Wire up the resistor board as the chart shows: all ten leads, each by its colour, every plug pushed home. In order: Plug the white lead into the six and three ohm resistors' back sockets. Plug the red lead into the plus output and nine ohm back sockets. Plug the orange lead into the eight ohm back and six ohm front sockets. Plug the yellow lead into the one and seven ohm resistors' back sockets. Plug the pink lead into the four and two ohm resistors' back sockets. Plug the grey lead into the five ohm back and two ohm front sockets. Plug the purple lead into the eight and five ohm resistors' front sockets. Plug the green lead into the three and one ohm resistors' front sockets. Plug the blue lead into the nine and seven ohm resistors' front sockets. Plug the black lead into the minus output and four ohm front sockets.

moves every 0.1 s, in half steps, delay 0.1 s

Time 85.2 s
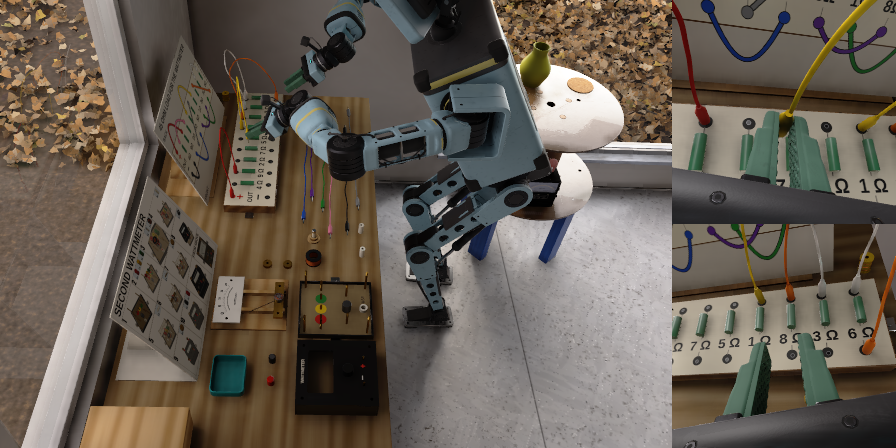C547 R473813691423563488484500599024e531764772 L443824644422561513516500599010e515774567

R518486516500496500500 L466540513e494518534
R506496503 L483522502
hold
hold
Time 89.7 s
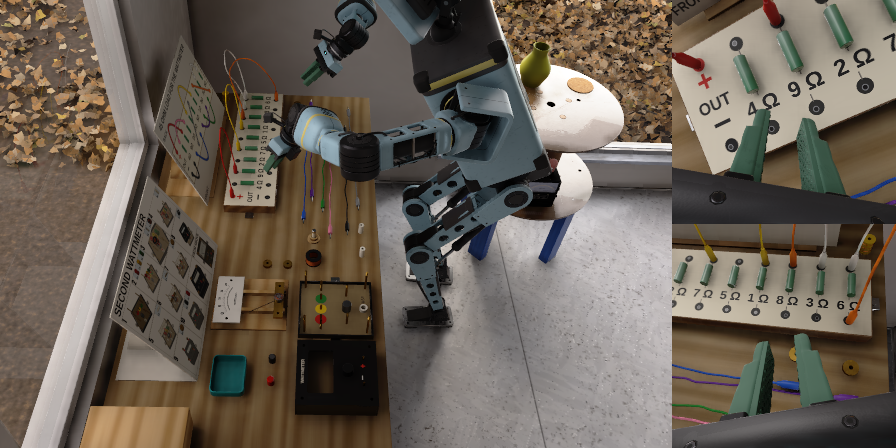C547 R485810692433573486469489594019e535758776 L464832613458591499561529574024e523759549

R529528478529478478500 L571496404454536458500
R530530474533474474500 L571498409456536460500
R533534471539470468500 L571500415456536460500e511476492
R536536471542466465500 L569500422457536461500e506476500
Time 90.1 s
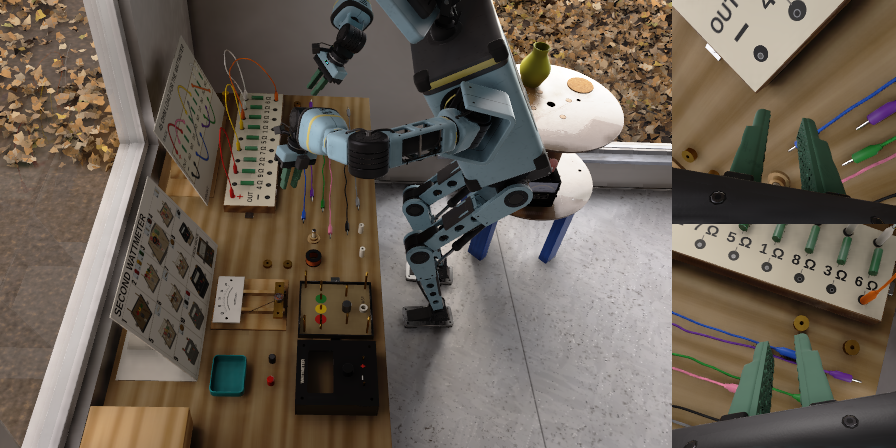C547 R491816687450586493449477583019e528754768 L479831593481595476585528545024e527752544

R536536471545464466500 L566500433461532465500
R533536471546464464500 L563502448465528470500
R532536472546464464500 L555506461469524474500
R530536474546464464500 L550508471474520478500
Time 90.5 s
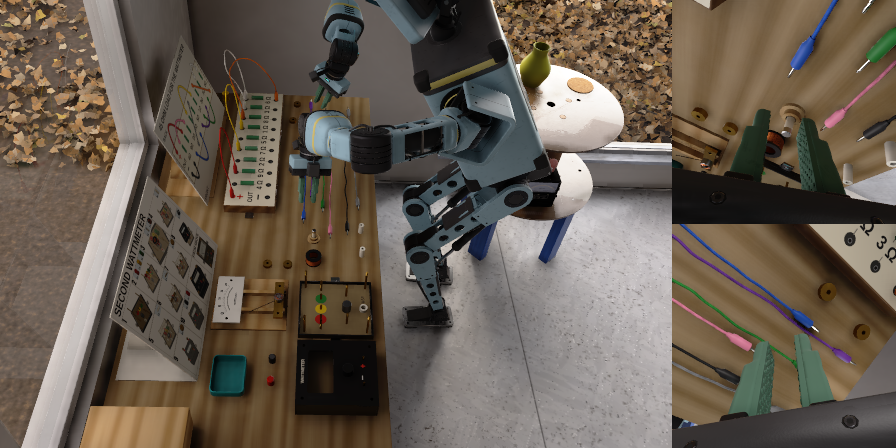C547 R499824681474596513423471557019e519750751 L493831580495588454597515518024e528748544

R527534477545464466500 L546508481479516481500
R527534477545462463500 L544512491482514484500
R524536479545462463500 L540518498486510488500
R522540482545464466500 L538524502489508491500
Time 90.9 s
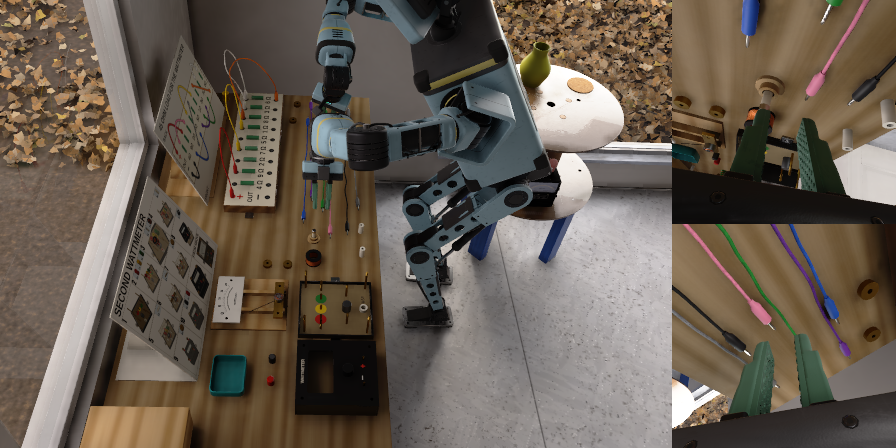C547 R505831676493591540405482524019e512753729 L502834576499581441600504504024e527749546

R519544488540468470500 L532532505493506493500
R513546496529476478500e501536432 L521538502496502496500e487518515
R506536500517486486500 L513532499
R501518501 L504516501
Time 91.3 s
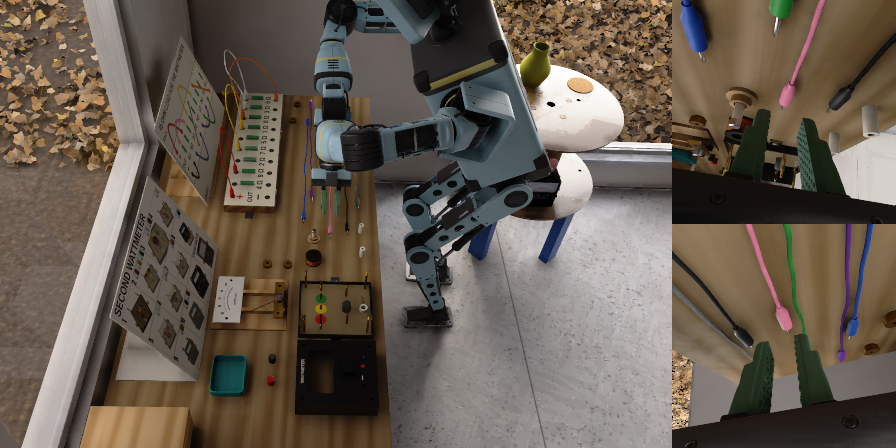C547 R508840674500579562400499501019e511761710 L508841576501578437600500501024e524753549

hold
hold
hold
R498514507 L499512490500502500500
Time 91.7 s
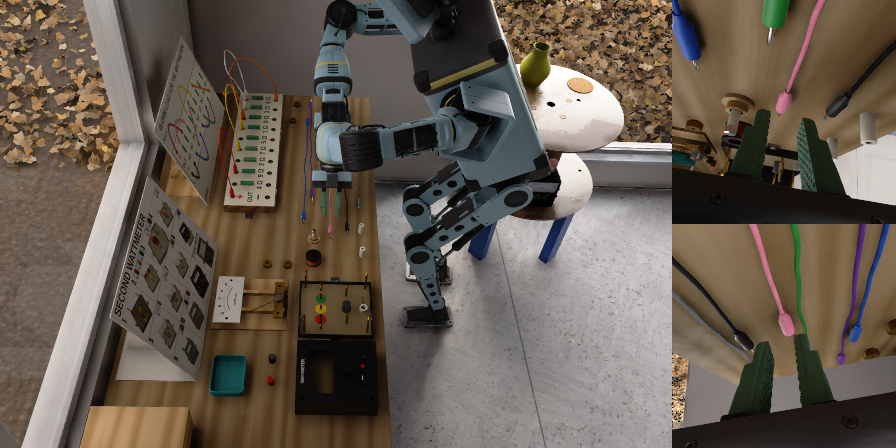C547 R508841674500578563400500500019e511763708 L509842577501578437600500501024e523754550

R498528516500498500500 L499526482e506526486
R497534520 L500534477500502500500e510538476
R497532520 L499532479e509530480
R500524514 L500524486e504520490
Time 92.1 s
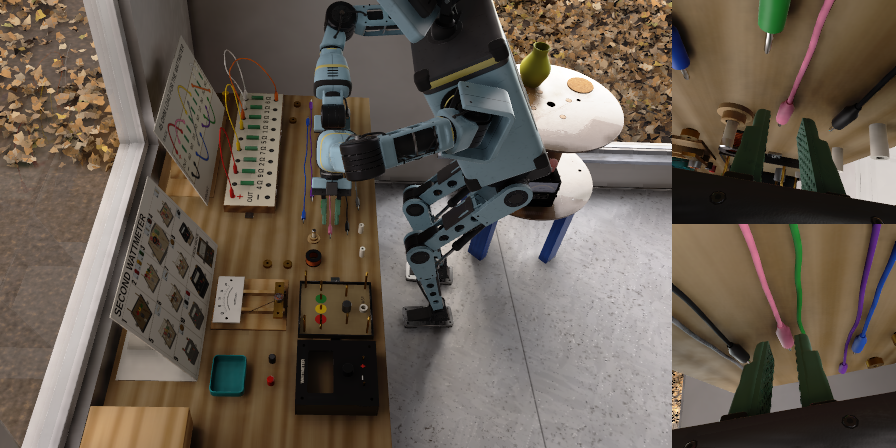C547 R508847677500578563400500499019e511765709 L509847573500578437600500500024e524758547

R500512506 L500510494
L500504500
L500502500
hold
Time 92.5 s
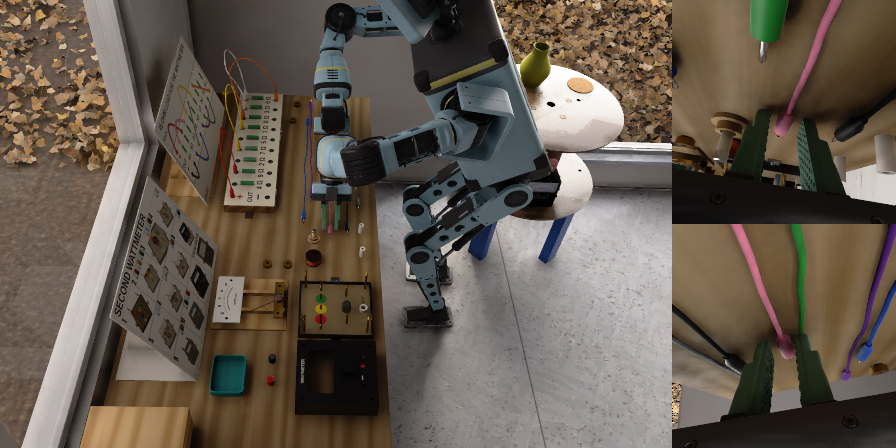C547 R508849678499578563400500499019e511767710 L509850572500578437600500500024e525761546

hold
R500504500500500500481 L500500500500500500476
hold
hold
hold
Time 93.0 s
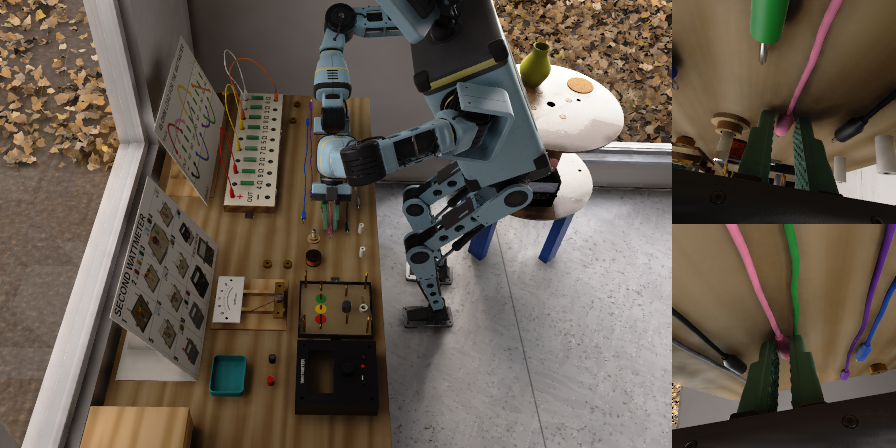C547 R508849678499578563400499499010e511767710 L508850572500578437600500500011e525761546

hold
hold
R503484500 L500482500
R503452500 L500450500
R492420497493506504500 L490420507507496504500
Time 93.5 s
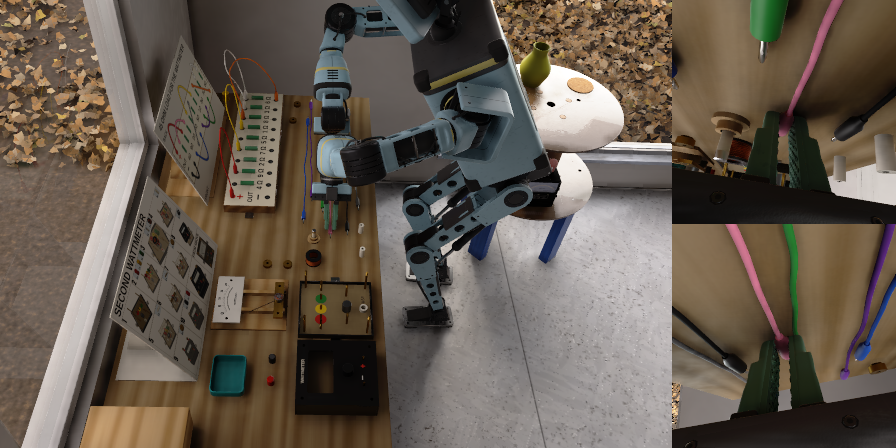C547 R508848678499578563400500499010e511766710 L509848572500578437600500500010e525760546

R475402491483514514500 L476404518517488512500
R456410484471522522500 L456414529528478520500
R441436476463530528500 L438442540538472528500e529470472
R431462472457536533500 L428468544545468532500e522490479
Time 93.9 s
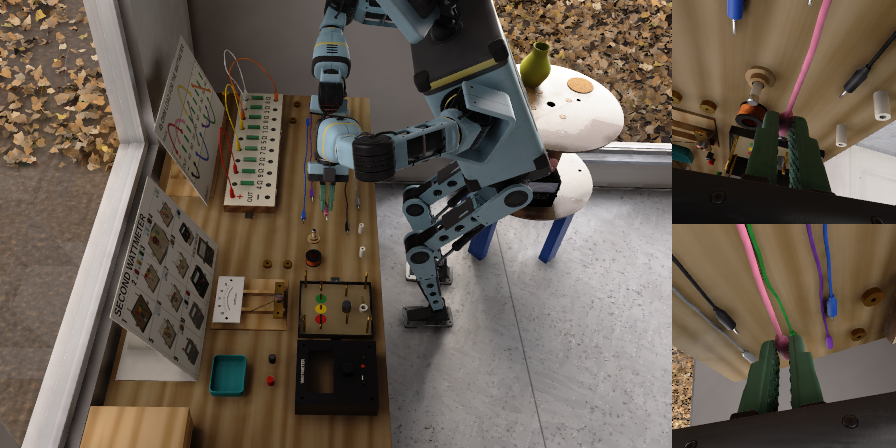C547 R503830676497585553401491509010e512754718 L503830575498585447599508509010e531751540

R427476470455536534500 L426482547546468533500e517502481
R427480470454536536500 L424488545545468535500
R426484472455536537500 L421492545545468535500
R426488472455536534500 L421496545546468533500
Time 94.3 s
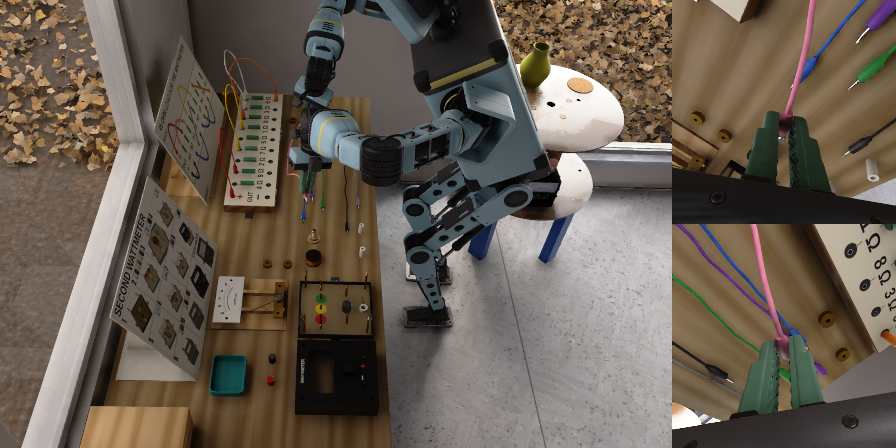C547 R488824670484595526412475540010e513750728 L488825585486596475590523537010e535750536

R424490473455536534500e504506533 L420498544547466535500
R423488474454536536500 L419500542547466535500
R423488474455536537500 L417502544546468536500
R421492476454536536500 L414504544545468535500e491530505
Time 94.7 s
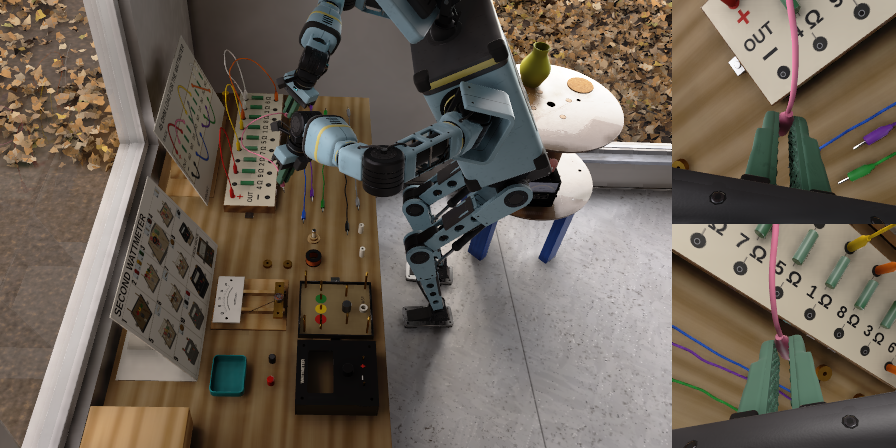C547 R471821664463593502435472570010e514752735 L471824595465594502571525566010e536755533

R421496476454534536500 L413508542545468535500
R417498477455536537500 L407514542547466535500
R416504479457536536500 L404526539547466535500
R424504481463530530500 L412532532538472530500
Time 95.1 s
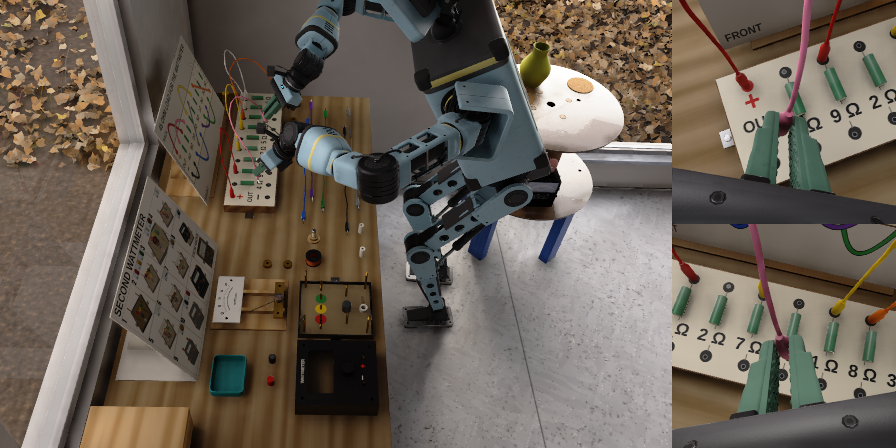C547 R454820660438577487463485592010e513760737 L452825604441578520547513587010e533764535

R444510488476518521500 L432540521525484520500
R466510494488510511500 L456534512514492512500
R487506498496504504500 L482520504
Le494502506
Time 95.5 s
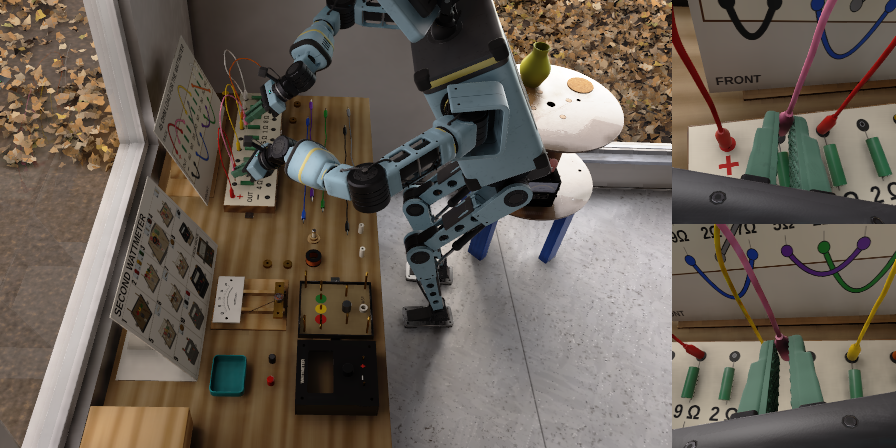C547 R441822657424563484479499598010e513769734 L437832609427563525533500595010e529777541

R503502500e497496497 L501502501
hold
hold
hold
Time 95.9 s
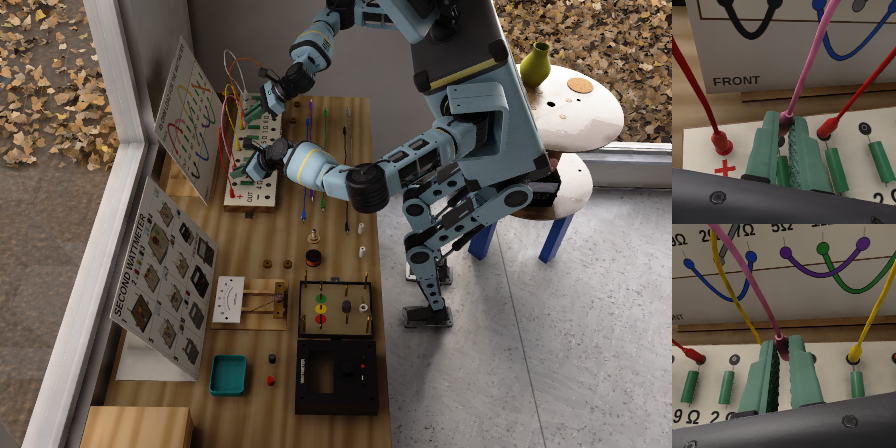C547 R441822657424563485480500598010e512769734 L437833609426563525532500595010e529777542

R500500500
L500504500
L500512500
L500518500
L500520500
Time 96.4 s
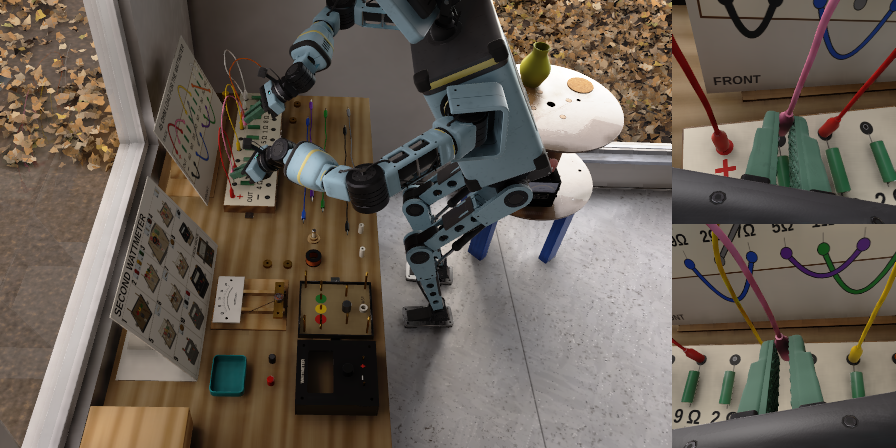C547 R441822657424563485480500598010e512769734 L436834609426563525532500595010e529778542

L500520500
L499522501
L500526500
L500528500
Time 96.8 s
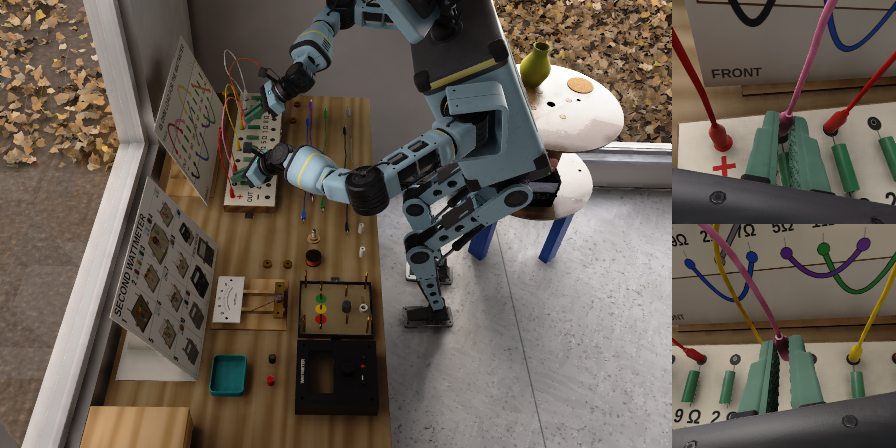C547 R441822657424563485480500598010e512769734 L436838609426563525532500595010e529780542

L500530500e496508507
L500538500
L500538500
hold
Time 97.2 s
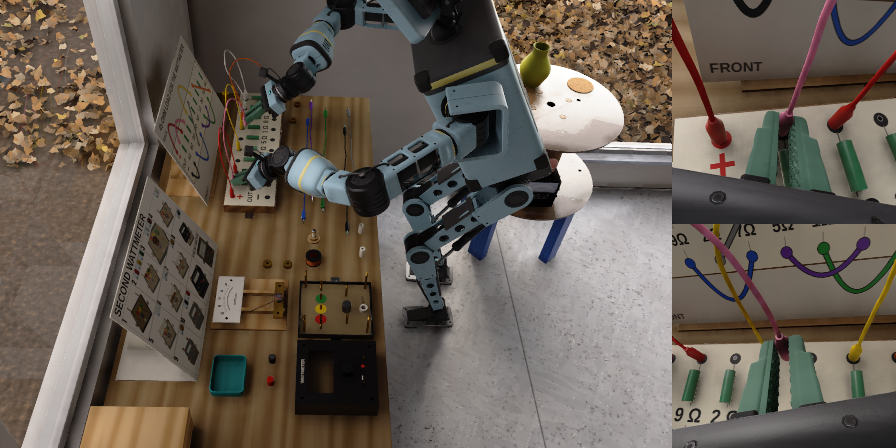C547 R441822657424563485480500598010e512769734 L436840609425561526532500595010e529782543

L500530500
L500522500
L500514500
L500504500
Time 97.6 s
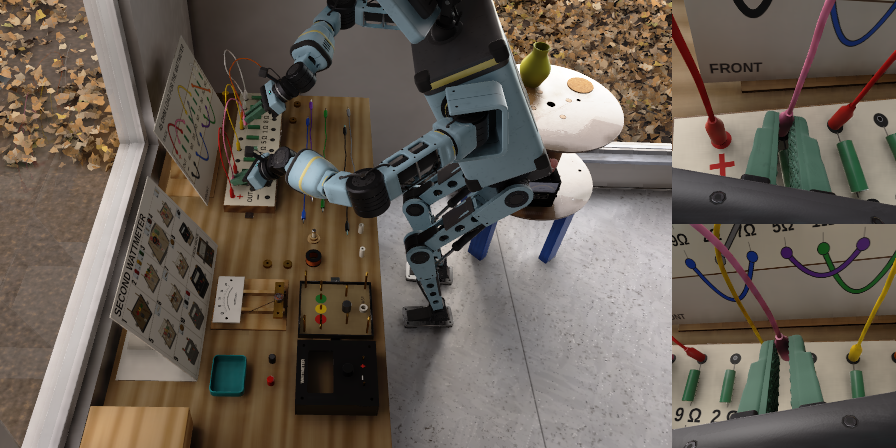C547 R441822657424563485480500598010e512769734 L436840609425561526532500595010e529782543

L500498500
hold
hold
hold
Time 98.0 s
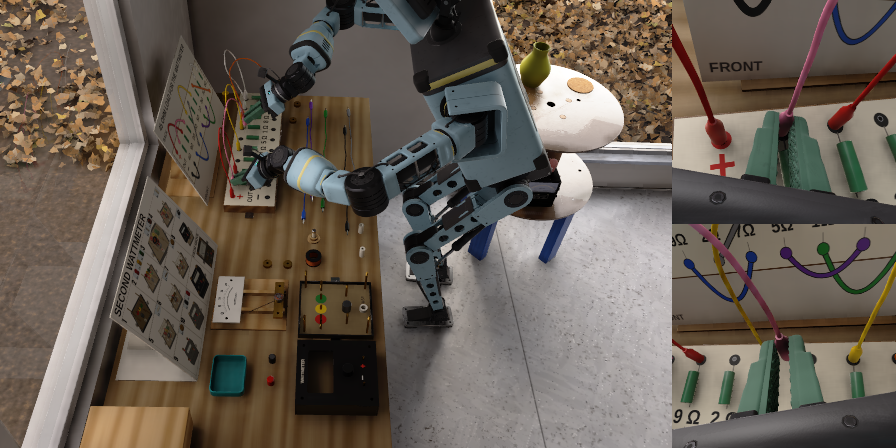C547 R441822657424563485480500598010e512769734 L436840609426563525533500595010e529781543

hold
L500498500500500500514
hold
hold
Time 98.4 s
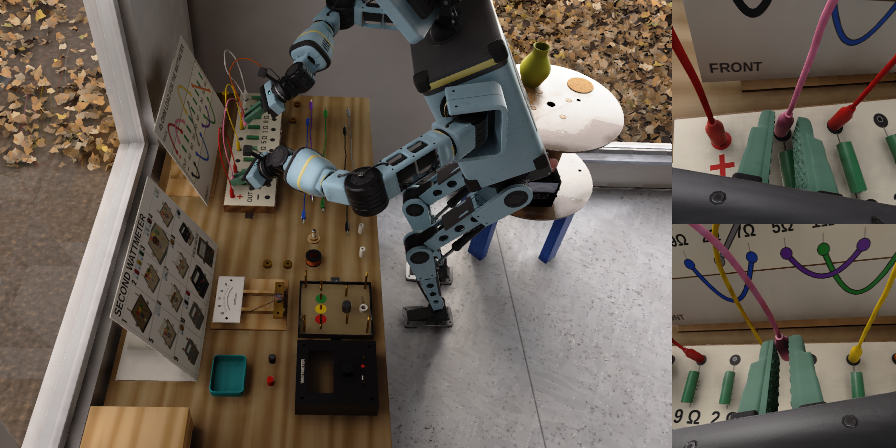C547 R441822657424563485480500598010e512769734 L436840609426562525532500595023e529781543

hold
R501496499 L511492495
R500488497 L531476489
R502482490 L554456481500498500500
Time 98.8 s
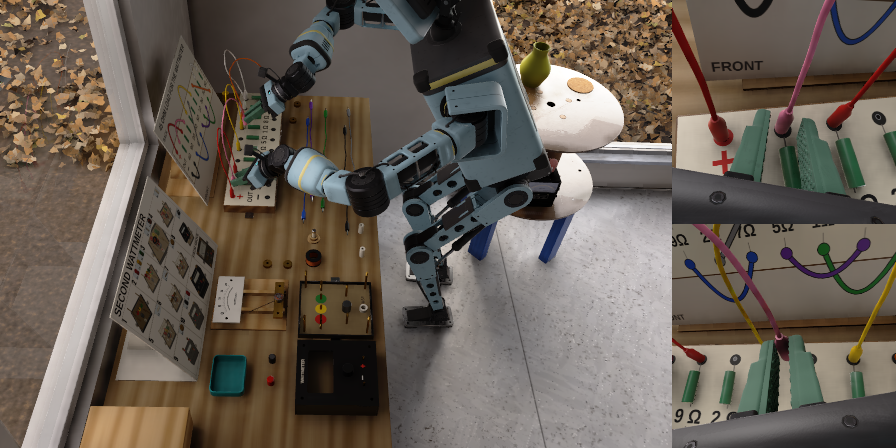C547 R441821657424563484480500598010e512769734 L438838609426563525532500595024e529781542

R503484483499500501500 L573444472500496500500e543470447
R503490472500502503500 L583438465500494500500e554462440
R504500463500502503500 L583438462500494500500
R504512455499502504500 L584440458499494499500
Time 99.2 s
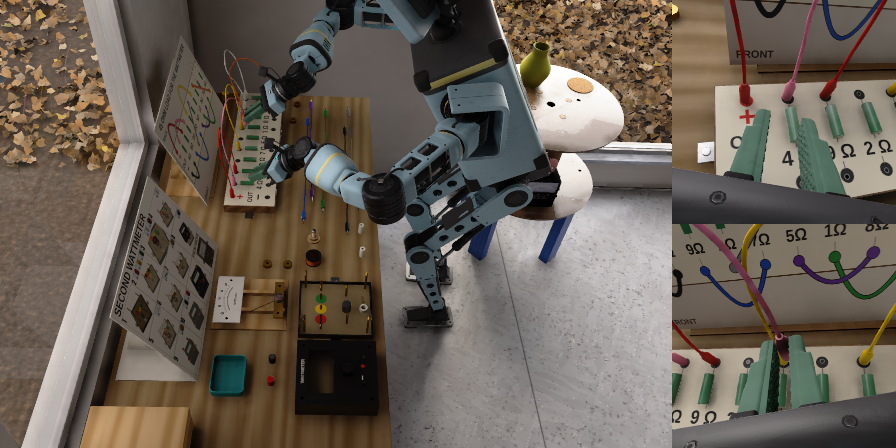C547 R442818652423562485481500598010e512767731 L454826602425562523529500596024e538775531

R502520451499502504500 L586438456499492499500
R497534445499502504500e498522441 L584442458501490499500
R487546440499502504500 L584444455501490499500
R480552450499502504500 L569454462500492500500
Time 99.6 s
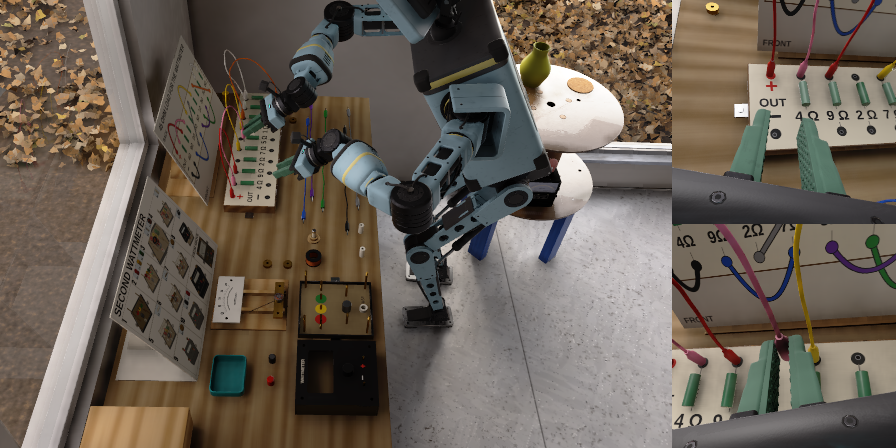C547 R441824641421559485482500598010e511771721 L471813593424563518523500597024e553769519

R475552468 L541474477500494500500
R476536487 L516488490
R487518498
R497504500
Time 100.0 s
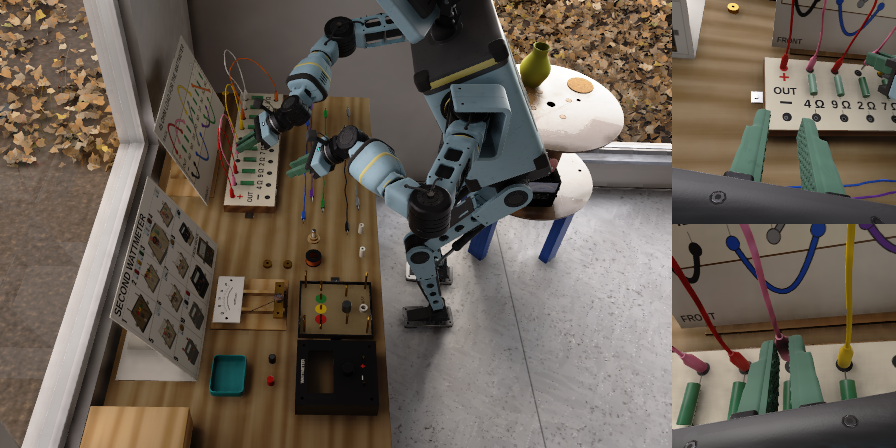C547 R436833635420558486483500599010e512778710 L479808588424563515520500598024e563767515

hold
hold
hold
R500508500
R499516499
